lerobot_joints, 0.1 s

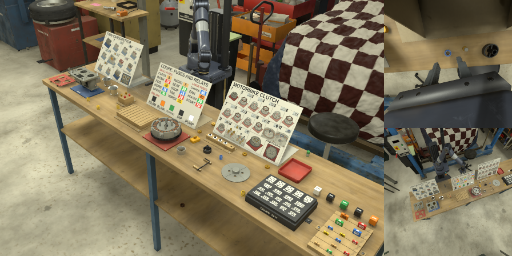R joints -48 37 88 -7 48 43, 394 349 93, 15 4 -99, 18 -98 -1, 43. Torso joints 528. Base. Camera 1823 1650 1099, -60 -58 -55, -69 72 0
{"j1.pos": -48.5, "j2.pos": 37.0, "j3.pos": 88.2, "j4.pos": -6.9, "j5.pos": 47.6, "j6.pos": 42.8, "grip.pos": 39, "t1.pos": 528.3, "forward.pos": 0.0, "left.pos": 0.0, "turn_left.pos": 0.0}

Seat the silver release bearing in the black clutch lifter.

{"j1.pos": -48.3, "j2.pos": 38.2, "j3.pos": 88.0, "j4.pos": -7.0, "j5.pos": 46.6, "j6.pos": 43.2, "grip.pos": 39, "t1.pos": 528.4, "forward.pos": -0.1, "left.pos": 0.1, "turn_left.pos": 0.0}
